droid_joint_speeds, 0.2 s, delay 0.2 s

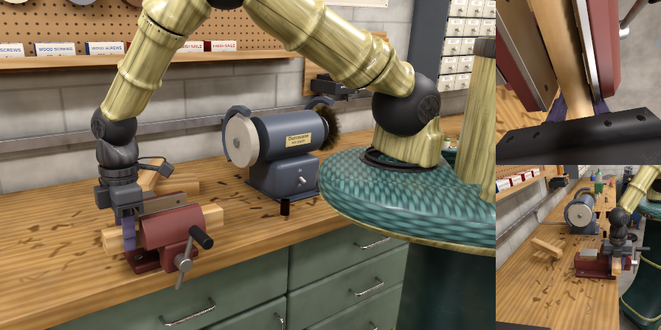R joints -36 54 -27 99 39 37 121, 552 155 986, 0 1 -100, -70 71 0, 38. Torso joints 830. Camera 179 754 1366, 21 -92 -33, -98 -22 0

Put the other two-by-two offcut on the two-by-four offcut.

[-0.06, -0.16, -0.11, 0.01, -0.10, 0.16, 0.06, 1.00, 0.000]
